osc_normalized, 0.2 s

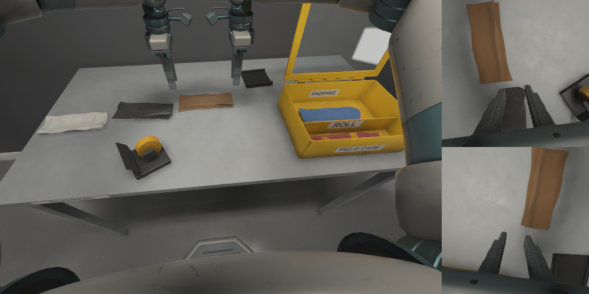R 701 -119 1013, 0 0 -100, 100 0 0, 36. L 703 112 1013, 0 0 -100, -100 0 0, 39. Base. Head -6 54. Camera 128 -7 1385, 58 -6 -82, -10 -100 0

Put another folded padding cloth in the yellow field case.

[0.124, 0.030, -0.169, -0.001, -0.017, 0.000, 0.47, 0.127, -0.014, -0.165, -0.002, -0.024, 0.000, 0.39, 0.000, 0.000, 0.000, 0.000, 0.000]
